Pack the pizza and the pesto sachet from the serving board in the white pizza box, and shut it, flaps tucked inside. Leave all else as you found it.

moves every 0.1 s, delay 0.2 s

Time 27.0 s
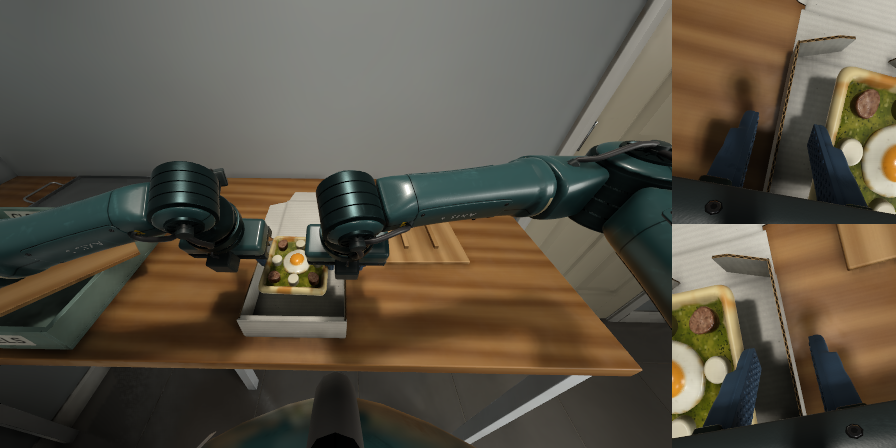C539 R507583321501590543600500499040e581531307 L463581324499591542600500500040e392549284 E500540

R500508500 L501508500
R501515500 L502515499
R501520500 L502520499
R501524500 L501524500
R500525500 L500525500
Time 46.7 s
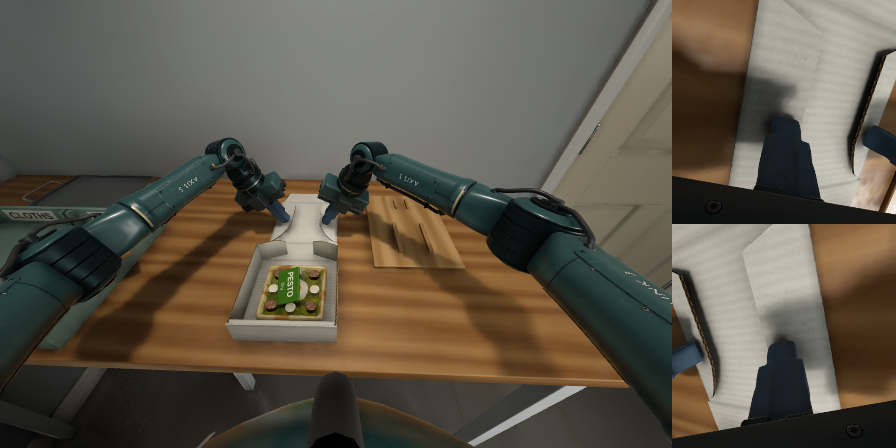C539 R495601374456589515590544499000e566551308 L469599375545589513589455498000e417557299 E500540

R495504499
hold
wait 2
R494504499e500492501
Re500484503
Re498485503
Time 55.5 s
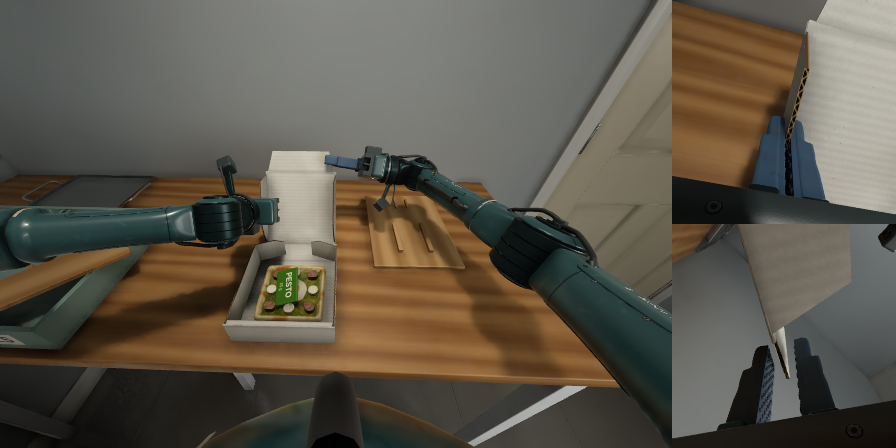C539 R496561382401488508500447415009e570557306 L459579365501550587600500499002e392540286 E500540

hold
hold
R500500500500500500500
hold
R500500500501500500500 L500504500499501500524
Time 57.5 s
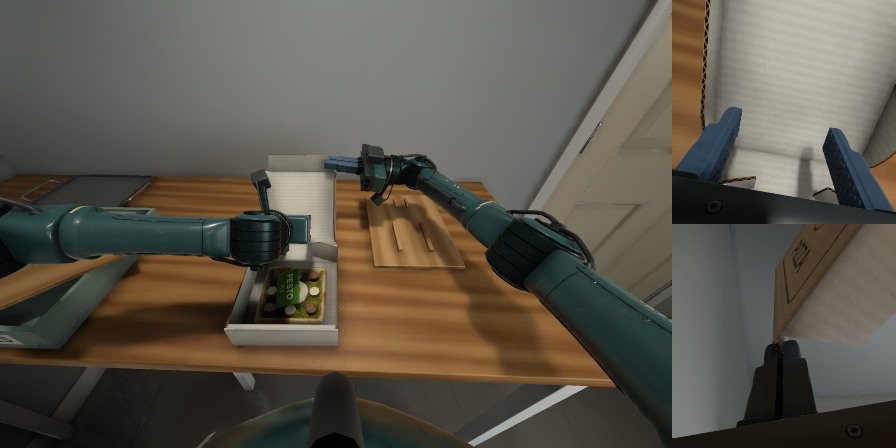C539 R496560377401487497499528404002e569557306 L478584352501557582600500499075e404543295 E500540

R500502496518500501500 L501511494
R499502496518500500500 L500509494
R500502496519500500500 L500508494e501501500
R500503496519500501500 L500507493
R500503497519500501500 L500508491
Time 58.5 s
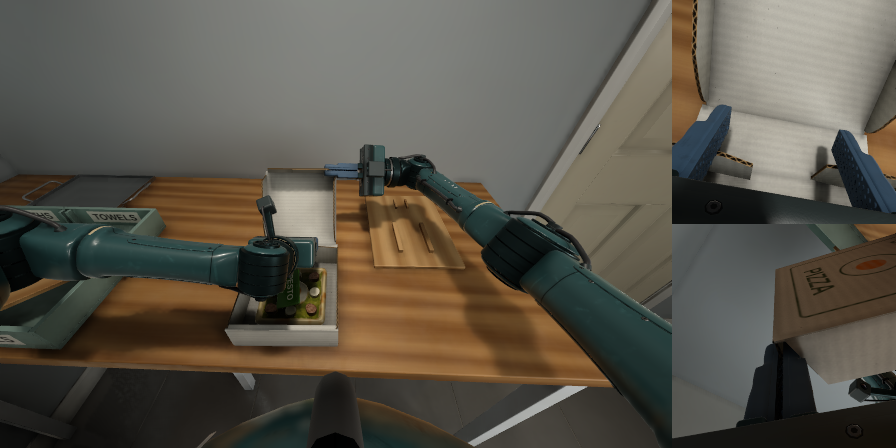C539 R496563373401493489500583444002e567558306 L478590346501556583600500499081e405546295 E500540

R500490492499500501500
R500484485e532504492
R500481479
R500481476502500500500
R500482474504500500500
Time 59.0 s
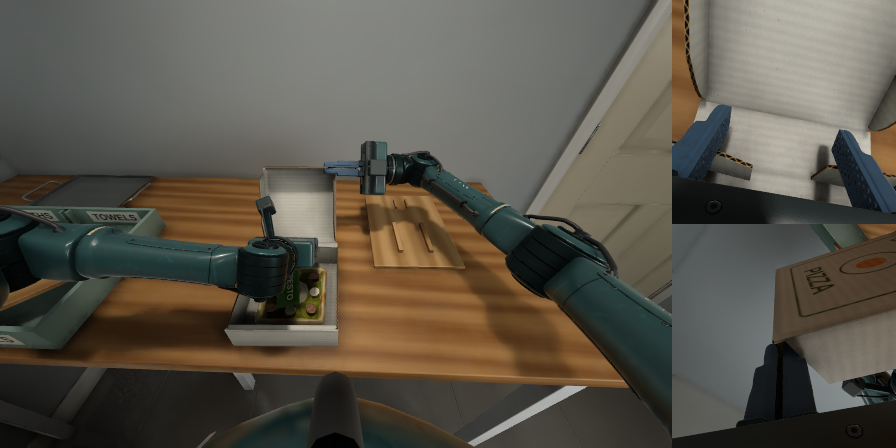C539 R496557366401493489500584446002e580559304 L478590346501556583600500499081e404546295 E500540

R499483473505500501500
R499485472505499501500
R499487471506499501500
R499489471506499501500
R499492475505499501500
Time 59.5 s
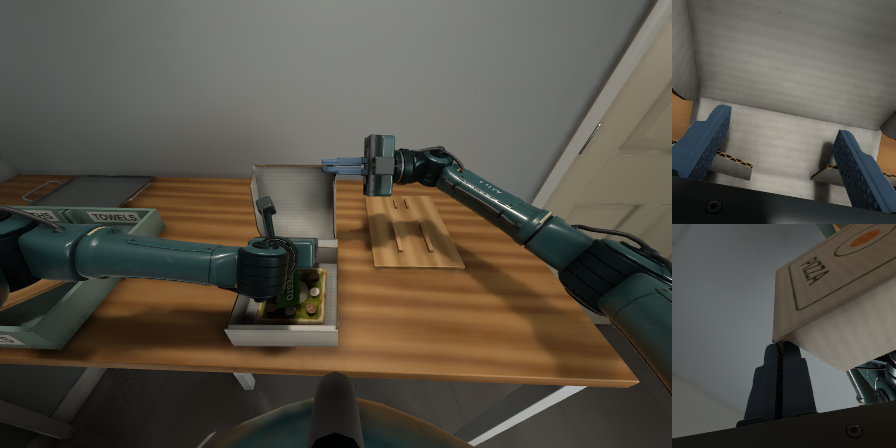C539 R496549351401494490500588453002e595560297 L478590346501556583600500499081e404546295 E500540

R499495482504499501500
R499497491
hold
hold
L502499497
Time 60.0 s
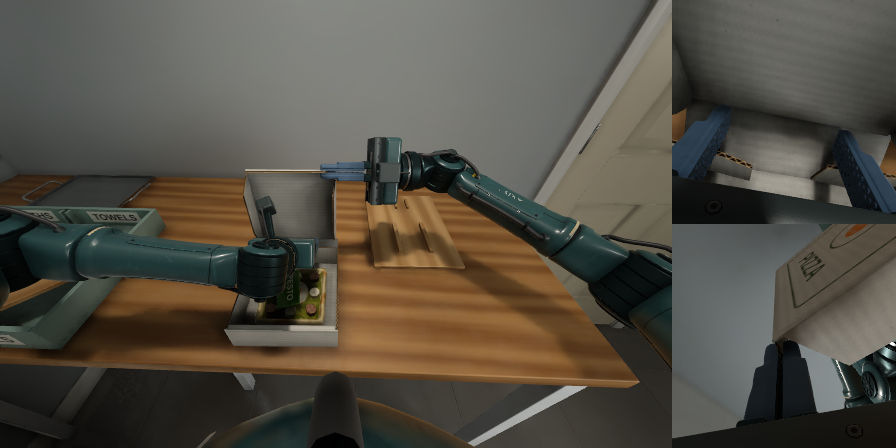C539 R496547343401495489500590457002e600561294 L478590346501556583600500499081e405546295 E500540

L504491496
L503484496499503500500
L500481497498507500460
L495487495498511501460
L492495491498514501460
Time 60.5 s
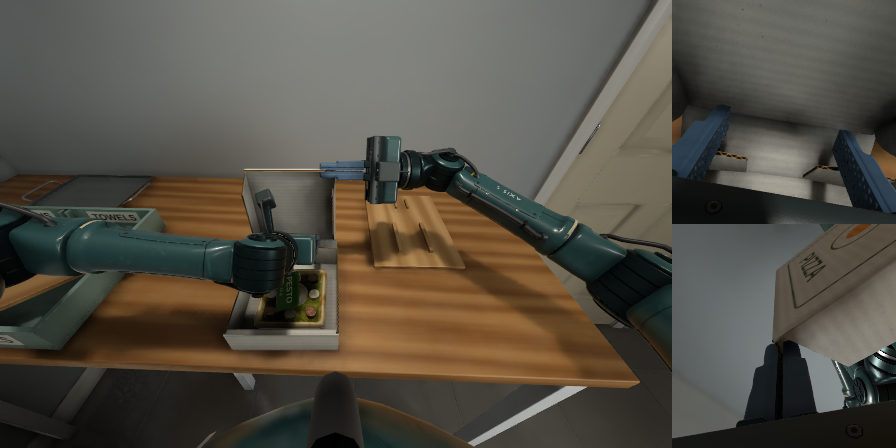C539 R496547343401494488500590457002e599561295 L479585345505558581600500494078e402543294 E500540

L491499488499516501460
L491498487499518501460e470490473
L490498486499518501460e472489471
L490498486498517501460e473492470
Re499502500 L490499486498517501467e476492469
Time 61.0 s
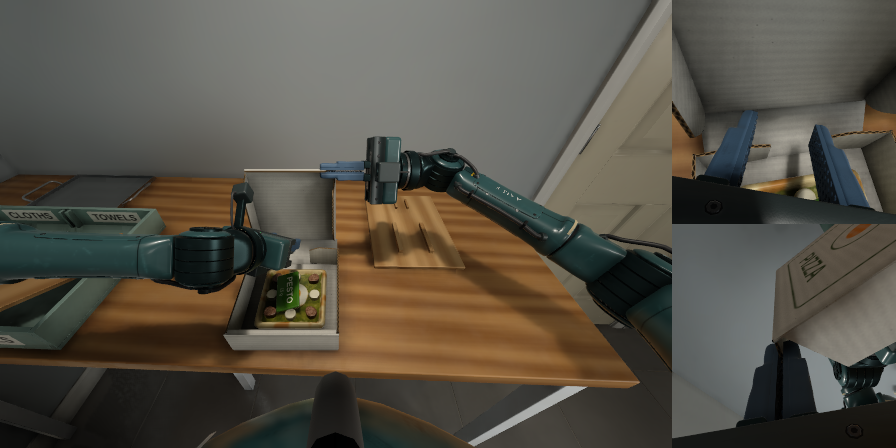C539 R496547343401494488500590457002e599561294 L475583338528560575593502464033e387538281 E500540

L490499485499518500500e478491469
L490500483499518500500
L491501482498518501500
L491501482498518501500
L490501481499517501500
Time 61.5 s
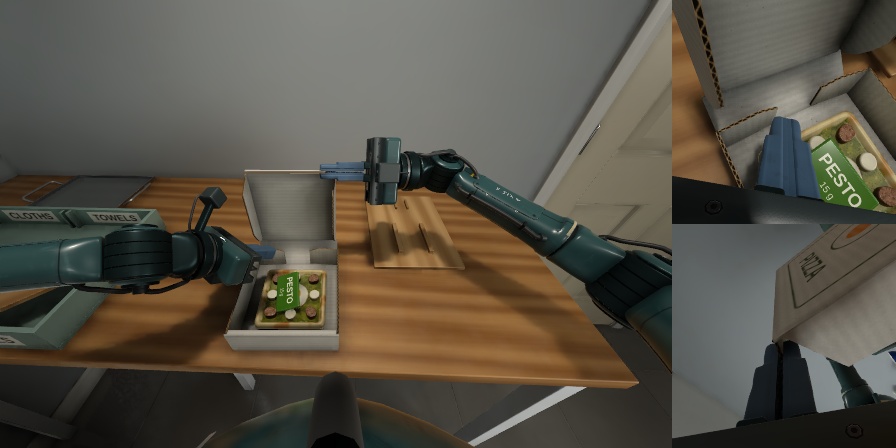C539 R496548343401495488500590457002e599561294 L469583329549563560576502435000e376534264 E500540

L490501480499517501500
L490501480499518502500
L490501481499518501500
L490501480499518501500
L490501480499518501500
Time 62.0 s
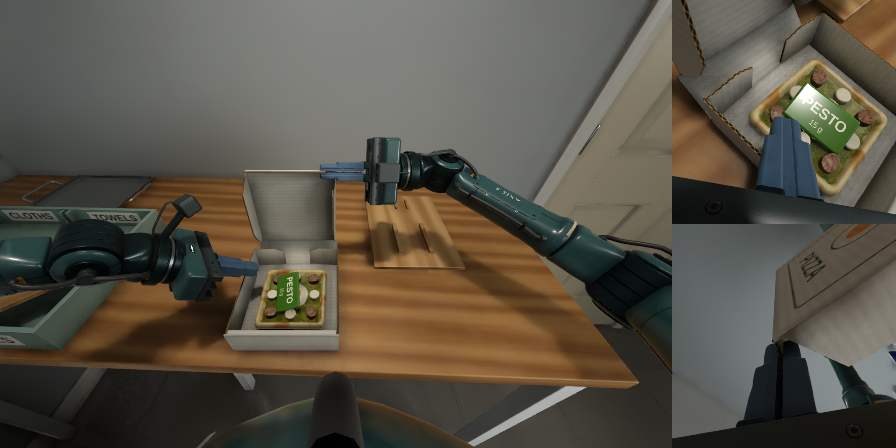C539 R496547343401494488500590457002e599561294 L464583319565565540552501414000e371533250 E500540

L491502482499517501500
L494506486499515501500
L498510492499511500500
L500512495499508500500
L500510497500506500500
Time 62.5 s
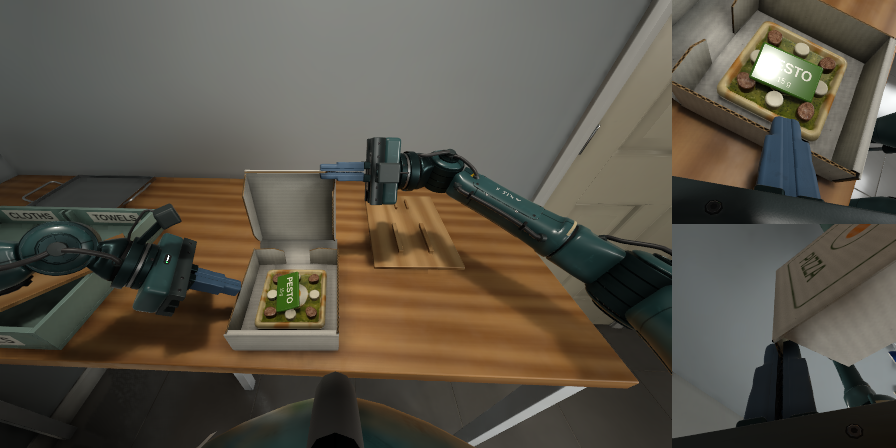C539 R496547343401494488500590457002e599561294 L460586311572566520526500403000e370535246 E500540

L500508497
L500507497499501501500
hold
hold
R500498491504500501500
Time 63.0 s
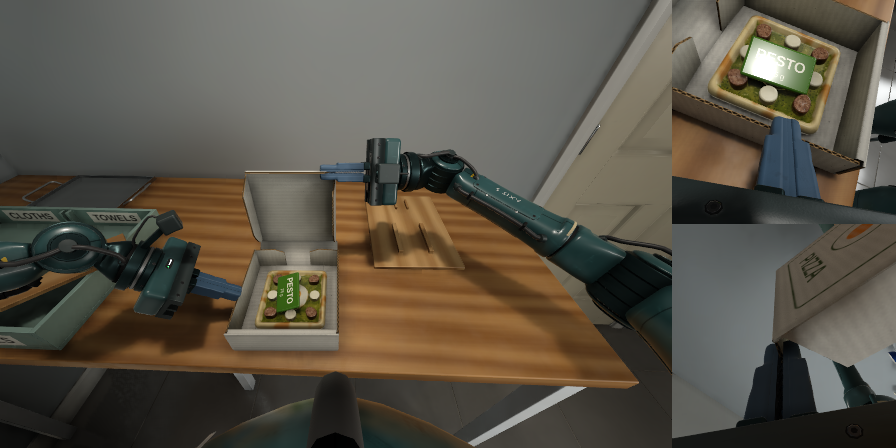C539 R496548343401495489500590457002e599561294 L460587310573566516521501402000e370535247 E500540

R500498482507500501500
R501499475511499501500
R500501469513499501500
R500503465515499501500
R500505463516499501500
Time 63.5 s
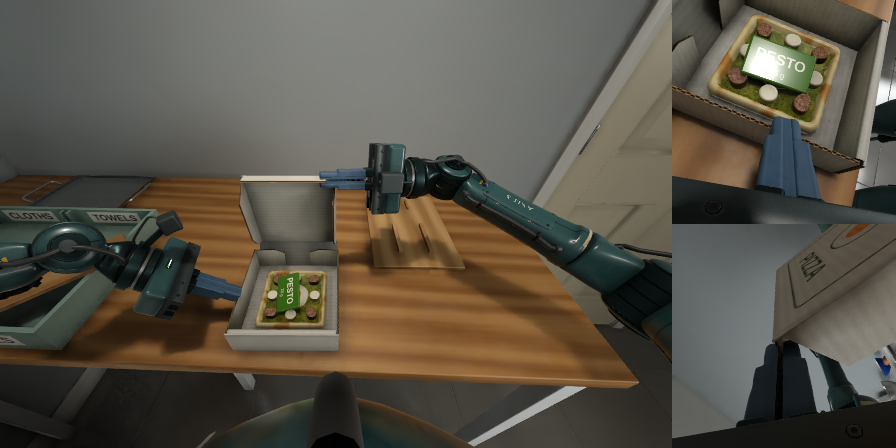C539 R496548332401496488500596471002e605563290 L460587310573566516521501402000e370535247 E500540

R500507463517499501500
R499509463518499500500
R499512467517498500500
R499514470516498501500
R499516473516498501500 L501504499
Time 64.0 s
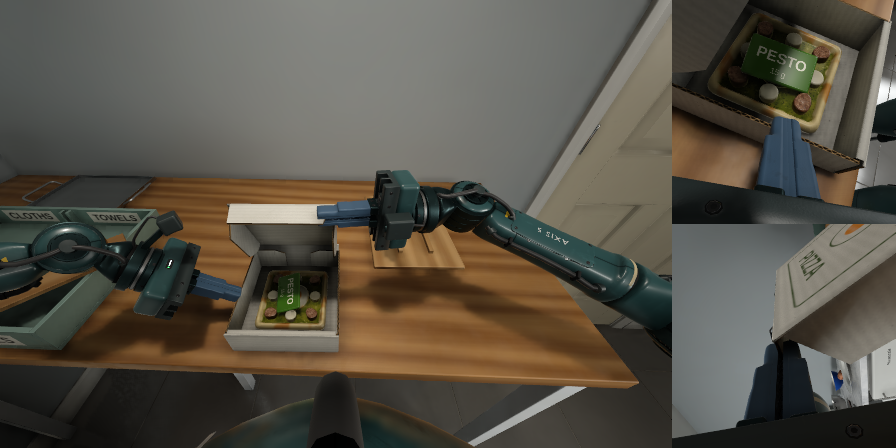C539 R496552313401500488500600502002e613566281 L460587310573566516521500402000e370535247 E500540

R499517475516498500500
R499519477516498500500
R499520481516498500500
R499517486513498500500
R499513490509498500500
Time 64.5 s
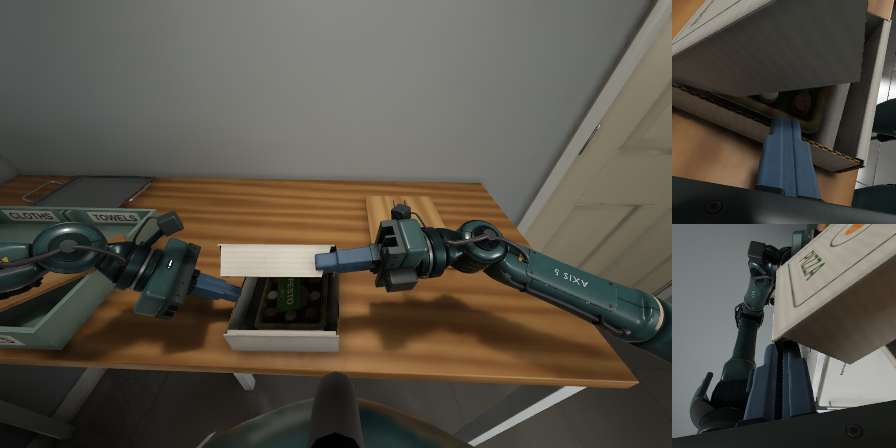C539 R496562300401504488500595532002e616570274 L460588310573566516521500402000e370535247 E500540

R499507495
hold
R499500499501499500500
hold
hold
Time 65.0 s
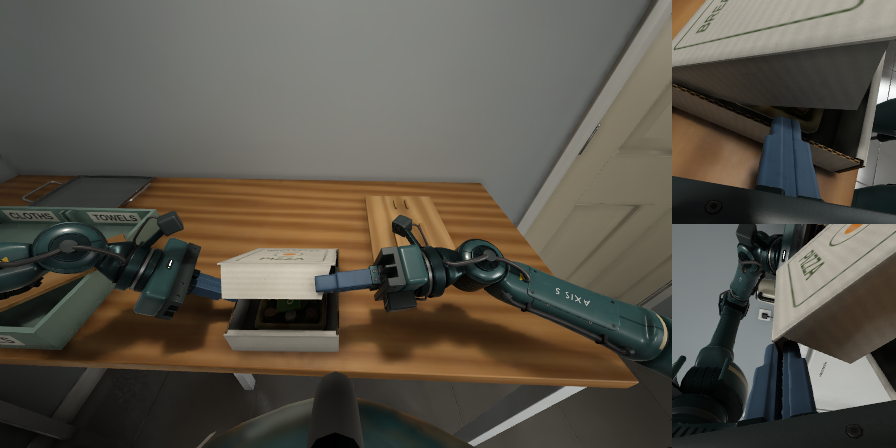C539 R496566298401505488500592540002e617572272 L460588310573566516521500402000e370535247 E500540

L497499499
R499500500 L491494498500499501500
R499504498503499501500 L485488500
R499509496506500501500 L483483503500499501500
R500514494509500500500e503502495 L488476511499500503500
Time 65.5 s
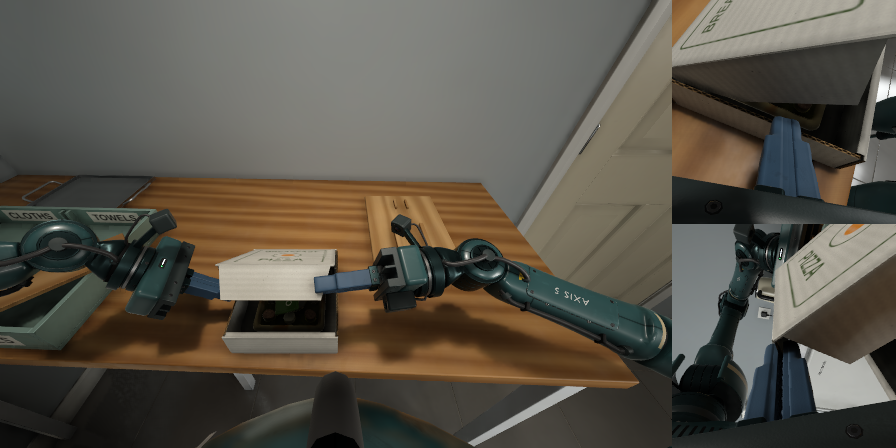C539 R496566297401505487500591542002e617572271 L456585310573567516522500402000e370535243 E500540

R500518493512500500500e503503494 L497471519498501506500
R500520494513500500500e502508491 L510471521498501508500e508482532
R500521495512500500500e500510490 L521477519499501508500e513477538
R500517496510500500500e501508491 L533490512499501508500
R500512498507500500500e500507493 L544502504499501507500
